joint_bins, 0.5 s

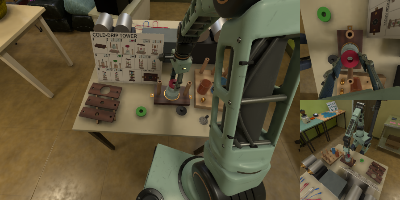R joints -34 27 -14 112 10 42 74, 443 172 137, 0 0 -100, 87 50 0, 58. Torso joints 315. Base. Camera -16 156 696, 49 16 -86, 32 -95 0

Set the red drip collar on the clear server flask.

129 133 130 129 130 122 127 90 128 128 128 128
